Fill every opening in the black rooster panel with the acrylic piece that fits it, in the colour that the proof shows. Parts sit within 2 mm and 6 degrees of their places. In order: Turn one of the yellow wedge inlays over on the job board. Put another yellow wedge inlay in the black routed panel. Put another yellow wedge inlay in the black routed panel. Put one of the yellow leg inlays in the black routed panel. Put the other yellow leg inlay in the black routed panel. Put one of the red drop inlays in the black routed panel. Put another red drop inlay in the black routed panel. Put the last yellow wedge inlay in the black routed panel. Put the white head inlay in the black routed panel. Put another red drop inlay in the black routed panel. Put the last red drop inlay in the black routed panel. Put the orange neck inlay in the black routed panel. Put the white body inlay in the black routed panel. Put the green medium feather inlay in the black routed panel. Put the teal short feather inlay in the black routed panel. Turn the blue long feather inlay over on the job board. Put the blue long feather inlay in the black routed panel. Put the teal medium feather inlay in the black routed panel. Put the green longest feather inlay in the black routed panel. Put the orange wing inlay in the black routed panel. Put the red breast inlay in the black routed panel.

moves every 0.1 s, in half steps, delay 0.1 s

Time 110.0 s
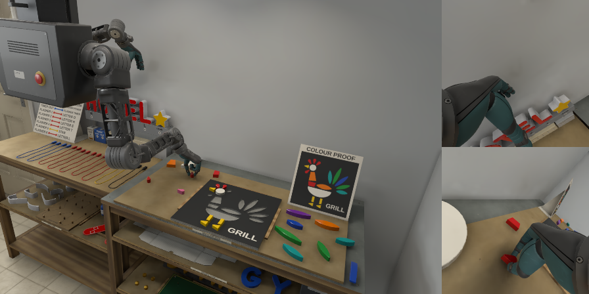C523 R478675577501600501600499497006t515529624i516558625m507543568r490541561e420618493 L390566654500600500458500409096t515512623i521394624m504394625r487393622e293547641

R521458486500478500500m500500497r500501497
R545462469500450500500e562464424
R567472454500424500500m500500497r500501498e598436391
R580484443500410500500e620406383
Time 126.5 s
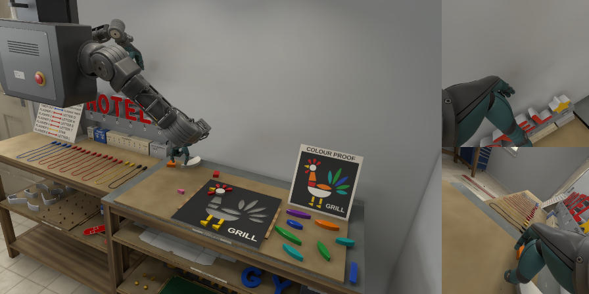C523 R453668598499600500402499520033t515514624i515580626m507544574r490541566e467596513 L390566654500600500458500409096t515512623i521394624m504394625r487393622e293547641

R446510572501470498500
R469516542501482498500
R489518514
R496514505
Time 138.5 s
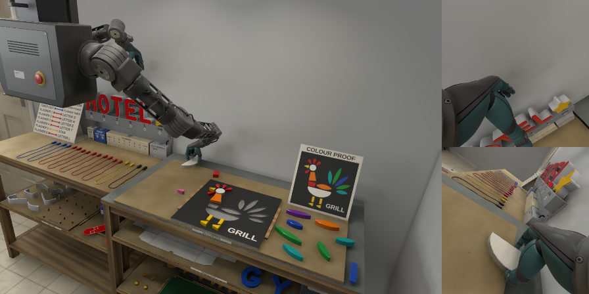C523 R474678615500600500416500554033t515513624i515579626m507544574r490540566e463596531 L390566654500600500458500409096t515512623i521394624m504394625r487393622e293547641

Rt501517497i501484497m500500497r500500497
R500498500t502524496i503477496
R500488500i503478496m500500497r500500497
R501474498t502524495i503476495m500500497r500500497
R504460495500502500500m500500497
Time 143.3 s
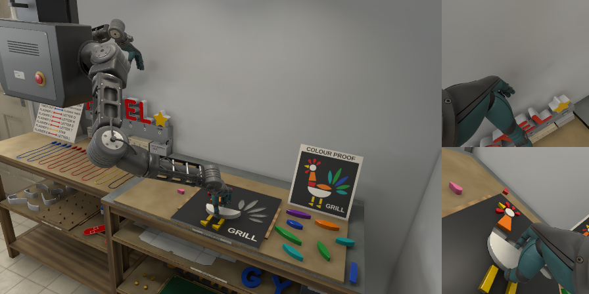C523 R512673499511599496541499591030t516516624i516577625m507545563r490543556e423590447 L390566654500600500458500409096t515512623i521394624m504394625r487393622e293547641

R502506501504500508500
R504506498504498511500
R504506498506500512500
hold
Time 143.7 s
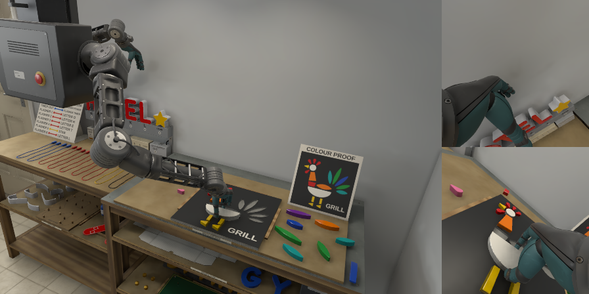C523 R512674499504600499540499592030t516516624i516577625m507545563r490543556e426591449 L390566654500600500458500409096t515512623i521394624m504394625r487393622e293547641

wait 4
R500500500t500512498i500488498
R500502500500502500500t499500500i500499500
R500502500500500500500t500498500i500502500
R500500500t501497500i501504500
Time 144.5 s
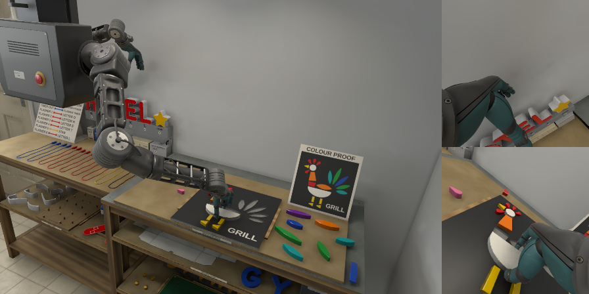C523 R512675499503600500541499591032t516514624i516578626m507545563r490543556e426592449 L390566654500600500458500409096t515512623i521394624m504394625r487393622e293547641

R500494500t500495500i500506500m500499503r500499502
R500490500m500499507r500499505
R501478498i499502500m500498507r500499505
R501464498t499500500m500500506r500499506
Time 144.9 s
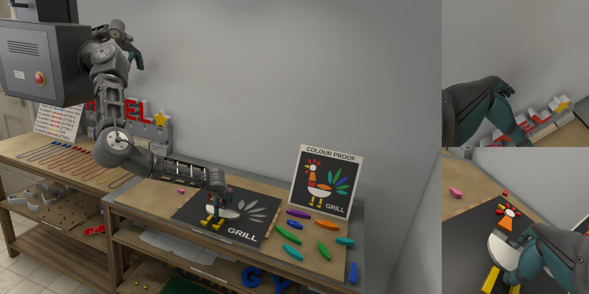C523 R512673499503600500541499591039t516509624i516584626m507544568r490542559e426591448 L390566654500600500458500409096t515512623i521394624m504394625r487393622e293547641

R503454500m500500505r500499505
R500458500r500499504
R500472500
Rr500500501
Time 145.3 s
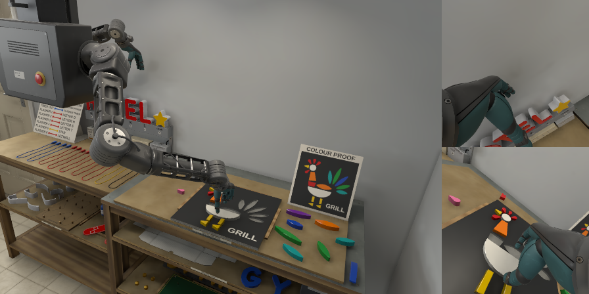C523 R512665499503600500540499591039t515510624i515584626m507543574r490540565e425587445 L390566654500600500458500409096t515512623i521394624m504394625r487393622e293547641

hold
hold
B500497500
B500488500
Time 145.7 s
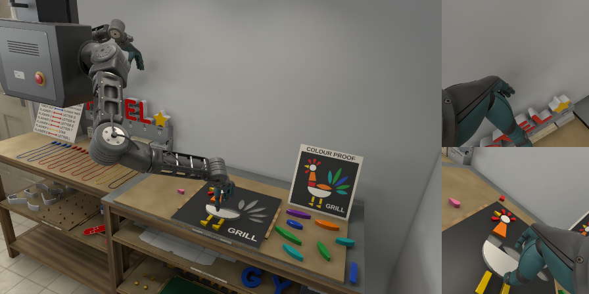C523 R512665499503600500540499591039t515510624i515584626m507543574r490540566e426587445 L390566654500600500458500409096t515512623i521394624m504394625r487393622e293547641

B500476500
B500463500
B500452500
B500443500
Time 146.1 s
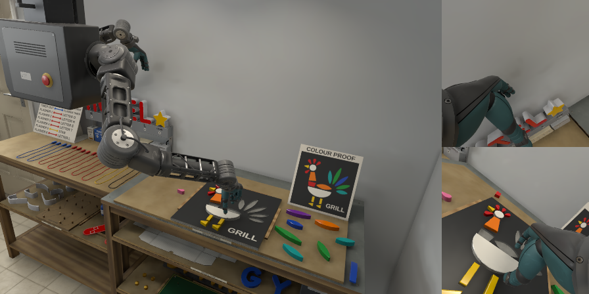C523 R524665493503600500540499591039t515510624i515584626m507543574r490540566e438587440 L403566649500600500458500409096t515512623i521394624m504394625r487393622e305547636

B500437500
B500433501
B500432501
B500433500
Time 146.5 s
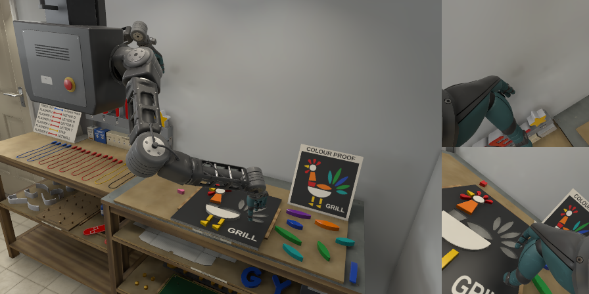C523 R549664482503600500540499592039t515510624i515584626m507543574r490540566e462587429 L427566637500600500458500409096t515512623i521394624m504394625r487393622e330547625

B500437500
B500444500
B500454500
B500465500
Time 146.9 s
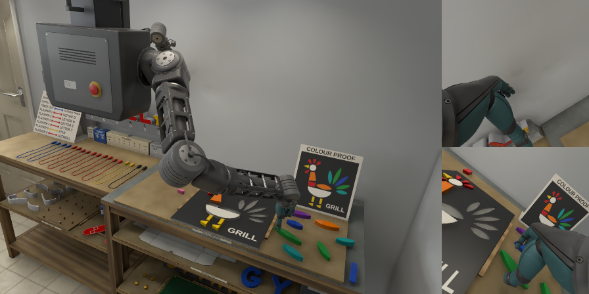C523 R571664472503600500540499592039t515510624i515584626m507543574r490540566e484587419 L449566628500600500458500409096t515512623i521394624m504394625r487393622e351547615

B500477500
B500489500
hold
hold
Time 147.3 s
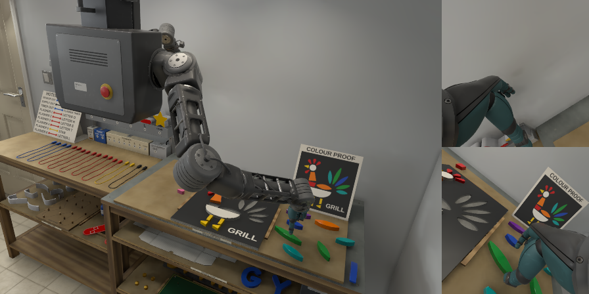C523 R576664470503600500540499592039t515510624i515584626m507543574r490540566e490587416 L454566625500600500458500409096t515512623i521394624m504394625r487393622e357547612

hold
hold
hold
hold
R519500489500518500500t500505500i500495500
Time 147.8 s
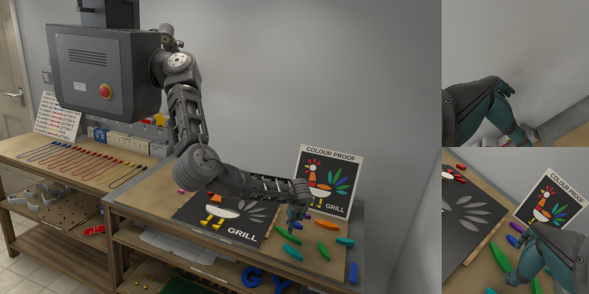C523 R576664470503600500540499591039t515510624i515584626m507543574r490540566e489587417 L454566625500600500458500409096t515512623i521394624m504394625r487393622e357547612

R539500477500540500500
R562502463500566503500i500495500
R577502454500582503500t500504500i500496500
R588508450502592501500t500502500e510536533
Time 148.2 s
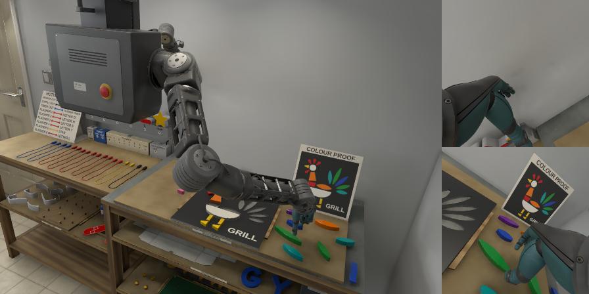C523 R583665466502600499562499578032t515514624i515579626m507543574r490540566e490588417 L454566625500600500458500409096t515512623i521394624m504394625r487393622e357547612

R587514451500590500500t501514498i501486497m500500498r500500498e510554551
R569522460500576500500t500504499i500494499m499500500r500499500
R552522472500556500500t500498500i500503500m500500501r500500501
R528522484500532500500
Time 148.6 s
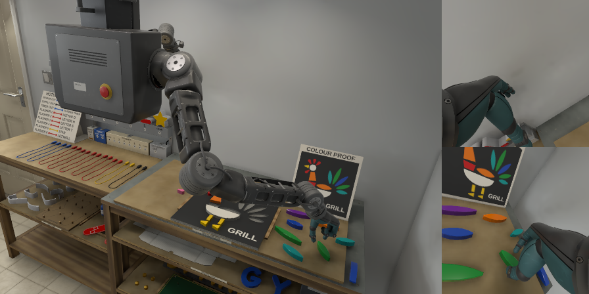C523 R601667455502600500597498524019t515522623i516569624m506543573r490540565e493599428 L454566625500600500458500409096t515512623i521394624m504394625r487393622e357547612

R511520493
R500516497
hold
R499504502
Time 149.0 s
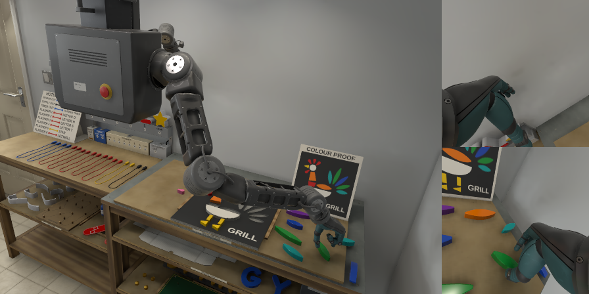C523 R604671453502600500599498515027t515517624i515575625m507543574r490540566e494600431 L454566625500600500458500409096t515512623i521394624m504394625r487393622e357547612

hold
R500500500
hold
hold
R499508502t500505500i500496500
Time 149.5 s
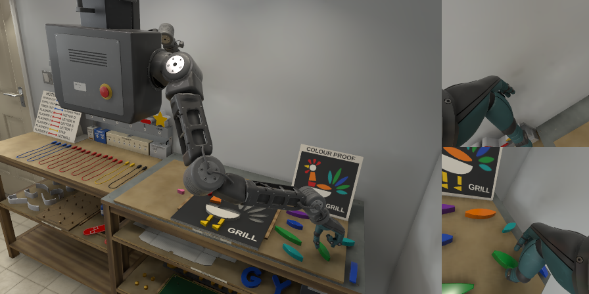C523 R604671453502600500599498515027t515517624i515576625m507543574r490540566e494600431 L454566625500600500458500409096t515512623i521394624m504394625r487393622e357547612

R499516502498500499500
R499520502
R499518502t500504500i500497500
R500514500
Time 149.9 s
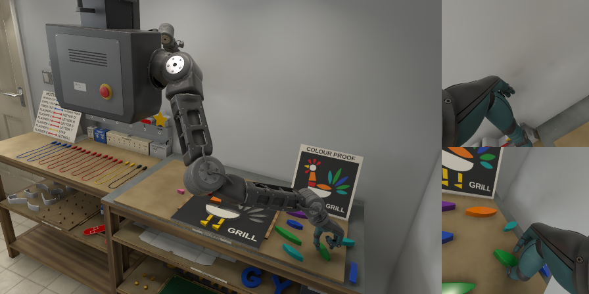C523 R604674454502600499599498515020t515522624i516572625m507543574r490540566e494601432 L454566625500600500458500409096t515512623i521394624m504394625r487393622e357547612

R500510500t500503500i500497500
Rt500503500i500497500
Rt500503500
Rt500503500i500497500
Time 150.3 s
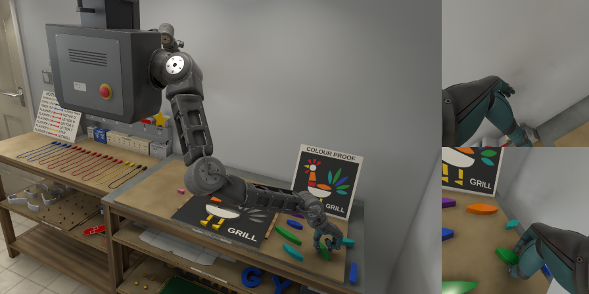C523 R604676453502600499599498515014t515527624i516568625m507543574r490540566e494602433 L454566625500600500458500409096t515512623i521394624m504394625r487393622e357547612

Rt499503500i499497500
Rt499503500i499497500
Rt500504500i500497500
Rt500499500i500501500
Rt501505499i501494499m500500499r500500499
R500492500t501512497i502488497m500500497r500500497
R497480500500498500500t502517495i503484495
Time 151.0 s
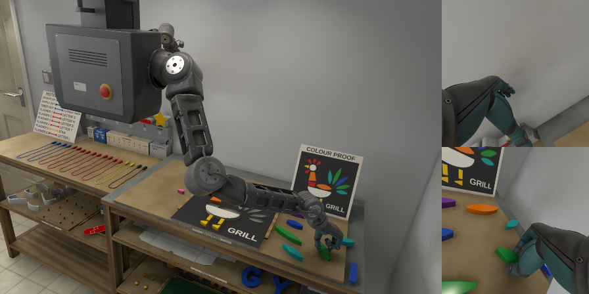C523 R604675453502600499599498515010t515529624i515565625m507543574r490540566e494602432 L454566625500600500458500409096t515512623i521394624m504394625r487393622e357547612

R487468510500488500500i502485495m500500497r500500497
R471462528497476500500t502516495i502484495m500500497r500500497
R440464557496450499500m500500497r500500497
R412470583496428499500m500500497r500500497
